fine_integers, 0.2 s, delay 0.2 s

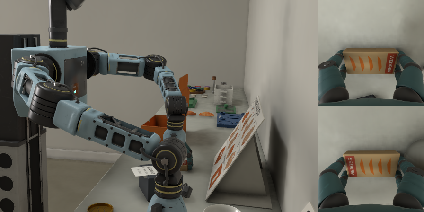R 532 -496 18, 0 0 -100, 91 -41 0, 108, tips 18 -61 130, 19 64 130, -19 64 130, -19 -61 130. L 461 77 17, 0 0 -100, 100 3 0, 110, tips 19 62 131, 19 -64 130, -19 -64 130, -19 62 131. Base. Camera 655 -1279 502, -18 96 -19, 98 19 2
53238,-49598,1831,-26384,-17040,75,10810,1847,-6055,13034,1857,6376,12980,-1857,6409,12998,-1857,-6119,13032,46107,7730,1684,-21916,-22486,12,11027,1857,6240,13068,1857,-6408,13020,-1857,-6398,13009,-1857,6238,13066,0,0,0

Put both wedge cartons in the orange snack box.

53226,-49678,1840,-26397,-17034,71,9191,1847,-5266,13418,1857,4809,13485,-1857,4818,13500,-1857,-4885,13481,46104,7676,1821,-21918,-22496,11,9253,1857,5313,13389,1857,-4835,13542,-1857,-4718,13533,-1857,4721,13509,-9,13,1
